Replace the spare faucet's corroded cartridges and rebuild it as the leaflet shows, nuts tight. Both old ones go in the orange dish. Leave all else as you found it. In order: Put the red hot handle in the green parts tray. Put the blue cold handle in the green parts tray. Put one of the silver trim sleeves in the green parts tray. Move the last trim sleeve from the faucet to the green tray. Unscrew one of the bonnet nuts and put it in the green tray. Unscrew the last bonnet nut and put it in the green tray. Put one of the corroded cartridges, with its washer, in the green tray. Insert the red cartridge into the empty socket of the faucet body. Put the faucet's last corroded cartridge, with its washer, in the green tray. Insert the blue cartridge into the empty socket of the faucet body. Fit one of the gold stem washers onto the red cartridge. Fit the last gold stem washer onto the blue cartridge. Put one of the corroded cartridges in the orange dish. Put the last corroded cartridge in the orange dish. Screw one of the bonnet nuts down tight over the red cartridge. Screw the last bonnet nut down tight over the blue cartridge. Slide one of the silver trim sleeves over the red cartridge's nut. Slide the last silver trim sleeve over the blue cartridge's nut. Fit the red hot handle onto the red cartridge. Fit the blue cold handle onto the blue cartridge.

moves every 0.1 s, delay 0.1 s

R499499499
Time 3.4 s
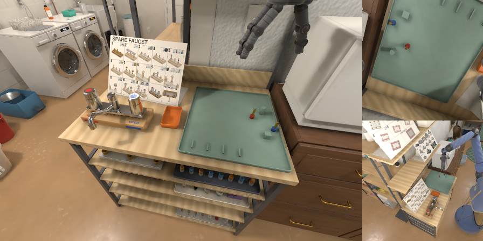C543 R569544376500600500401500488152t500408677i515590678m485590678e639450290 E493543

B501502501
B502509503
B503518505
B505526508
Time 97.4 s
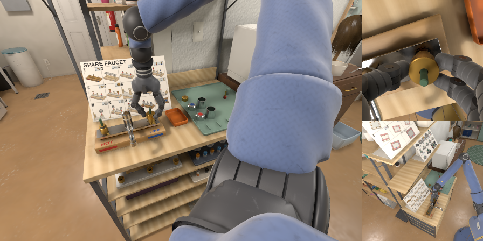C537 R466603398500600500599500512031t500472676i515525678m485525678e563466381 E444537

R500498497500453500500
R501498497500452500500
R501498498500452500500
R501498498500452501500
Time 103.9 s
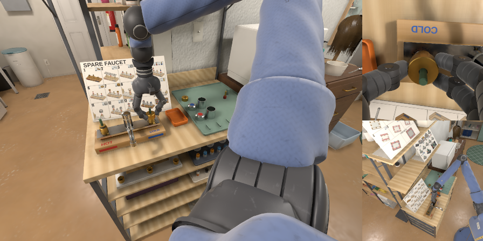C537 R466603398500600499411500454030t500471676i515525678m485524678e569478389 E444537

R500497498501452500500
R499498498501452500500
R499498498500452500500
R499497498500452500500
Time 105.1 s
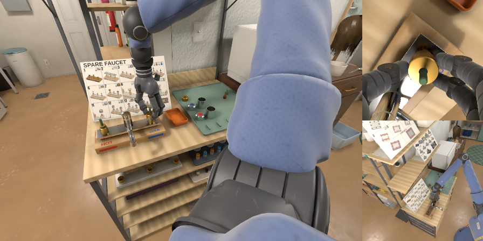C537 R466603398500600500587500451030t500472676i515525678m485524678e564467382 E444537

R499497498501452500500
R500498498500452500500
R500498498500453501500
R500497498500452501500
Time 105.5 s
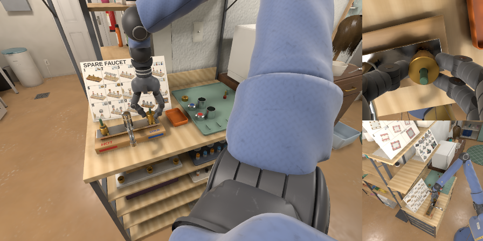C537 R466603398501600500598499520030t500472676i515526678m485524678e561463379 E444537

R500498498500452501500
R500498498500452500500
R500497498500453500500
R500498498500452501500
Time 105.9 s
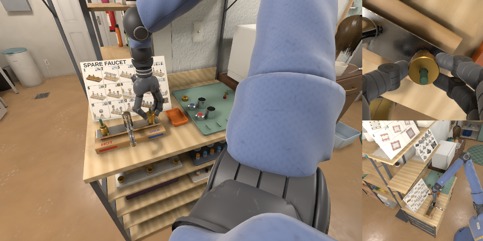C537 R466603398501600500561500580030t500472676i515526678m485525678e559459376 E444537

R500498498500456501500
R500498498500474501500
R499498498500492500500
R499498498500499500500
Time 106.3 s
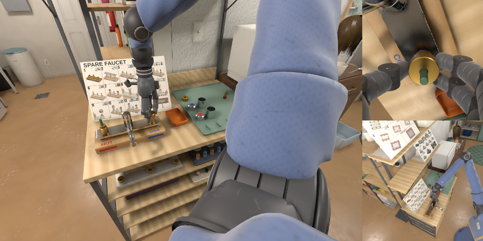C537 R466603398500600500507500600030t500472676i515526678m485525678e558457374 E444537

hold
R500498499500500500500
hold
hold
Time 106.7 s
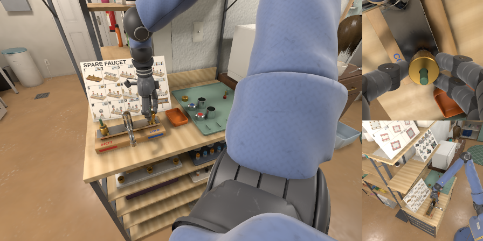C537 R466603398500600500505500600030t500472676i515526678m485525678e557456374 E444537

hold
R500499499500500500500
hold
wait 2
R500498498500501501500t500512496i500490497m500489496e506508506
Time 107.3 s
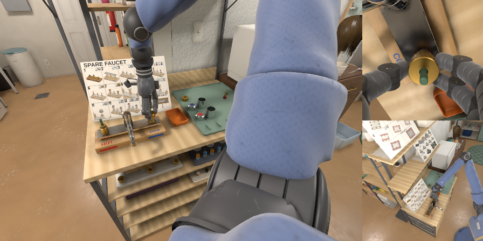C537 R466603398501600501505499600030t500472676i515526678m485525678e557456374 E444537

R499498498500504501500t500506499i500495499m500495499e511515511
R499498498500510501500t500499500i500501500m500501500e513520515
R499498498500518500500t500498500i500502500m500502500
R499498498500532500500t500497500i500503500m500503500
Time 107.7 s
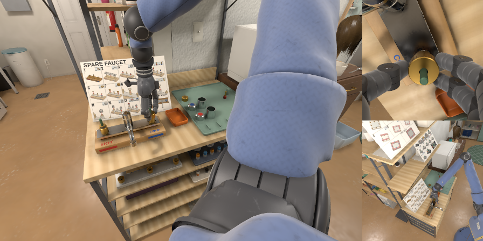C537 R466603398500600500513500599032t500471677i515526678m485525678e561460377 E444537

R499498498500544500500t500496500i500504500m500503500
R499499498500549500500t500495500i500506500m500506500
R500499498500549500500t500497500m500506499
R500499499500550500500i500503500m500504500
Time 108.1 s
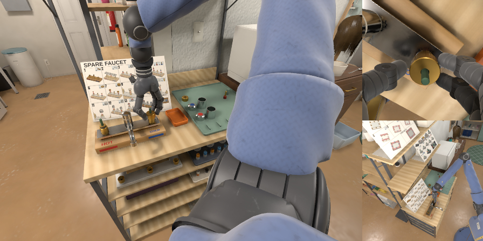C537 R466603398500600500565500576041t500467677i515531678m485530679e562464380 E444537

R500498499500549500500m500501500
R500498499500549500500
R500499499500549500500
R500499499500549500500
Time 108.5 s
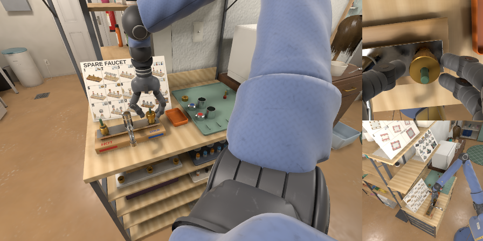C537 R466603398500600500599500512046t500465677i515533678m485534678e564468382 E444537

R500499499500549500500
R500499499500549500500
R500498499500549500500
R500498499500549500500
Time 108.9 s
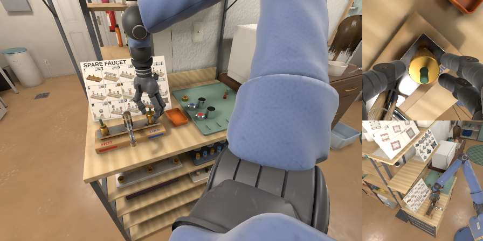C537 R466603398500600500581500442045t500465677i515534678m485534678e566472385 E444537

R501498499500549500500
R501499499500549500500
R500499499500547500500e502505503
R500498498500545500500
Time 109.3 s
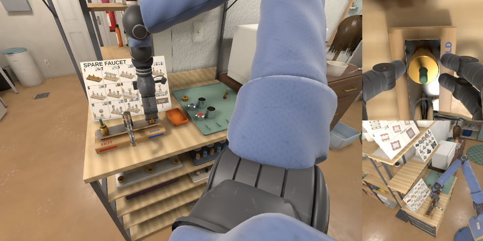C537 R466603398500600500521500402045t500465677i515534678m485534678e567475387 E444537

R501498498500547500500
R501498499500548500500
R501499499500548500500
R501499499500547500500
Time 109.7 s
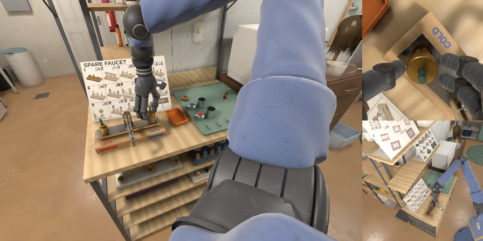C537 R466603399500600500453500412045t500465677i515534678m485534678e568477388 E444537

R501499498500547500500
R500498498500547500500
R500498498500547500500
R501499498500547500500
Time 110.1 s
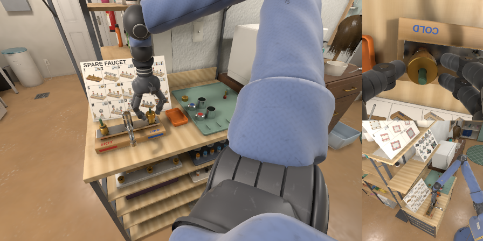C537 R466603398500600500410500456045t500465677i515534678m485534678e570480390 E444537

R501499498500547500500
R500498498499547500500
R500498498499547500500
R500499498500547500500
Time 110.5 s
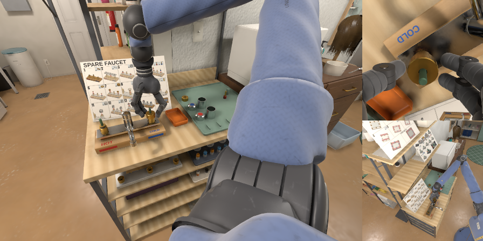C537 R466603398500600500406500533045t500465677i515534678m485534678e570483391 E444537

R500499498501545500500
R500498498500529500500
R500498498500511500500
hold
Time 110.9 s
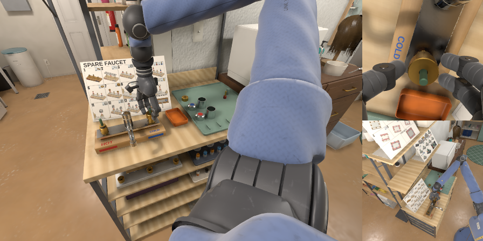C537 R466603398500600500441500581045t500465677i515534678m485534678e571485392 E444537

hold
R500498498500499500500t500503500i500496500m500496500
R500498499500498500500t500505500i500495500m500495500
R500499499500497501500t500505500i500495500m500495500
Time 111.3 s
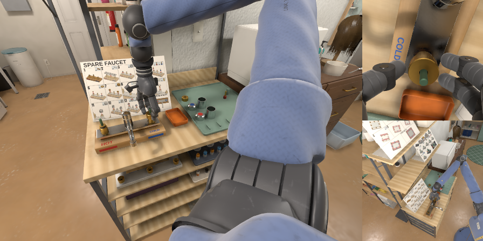C537 R466603398500600500442500582044t500466677i515533678m485533678e571485392 E444537

Rt500505500i500495500m500495500
R501498498500498500500t500499500i500495500m500495500
R500498498500496500500t500499500i500495500m500495500
R500498499501487500500t500501500i500499500m500499500
